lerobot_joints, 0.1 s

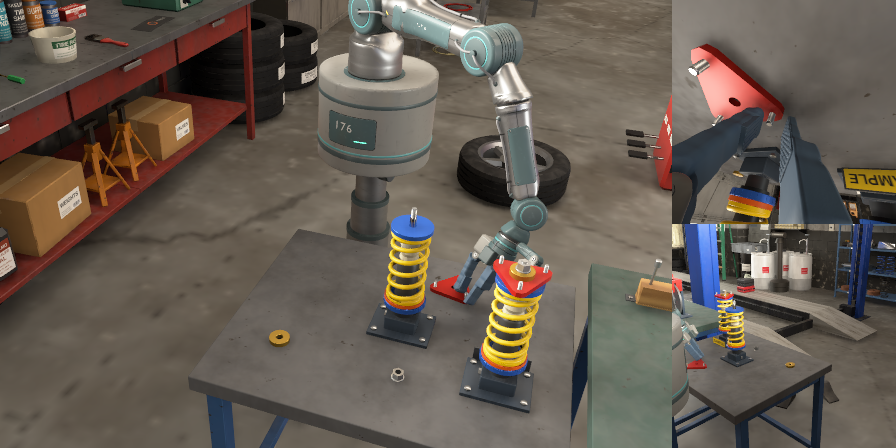R joints -63 85 71 130 -42 -41, 400 458 24, 41 -31 -86, 55 83 -4, 27. Torso joints 343. Base. Camera 1631 728 972, -76 -39 -53, -48 88 3
{"j1.pos": -63.4, "j2.pos": 84.9, "j3.pos": 71.3, "j4.pos": 130.3, "j5.pos": -41.7, "j6.pos": -40.8, "grip.pos": 30, "t1.pos": 343.1, "forward.pos": 0.0, "left.pos": 0.0, "turn_left.pos": 0.0}

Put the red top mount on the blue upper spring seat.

{"j1.pos": -63.3, "j2.pos": 85.3, "j3.pos": 71.1, "j4.pos": 129.8, "j5.pos": -41.3, "j6.pos": -40.4, "grip.pos": 30, "t1.pos": 343.1, "forward.pos": 0.0, "left.pos": -0.1, "turn_left.pos": 0.0}
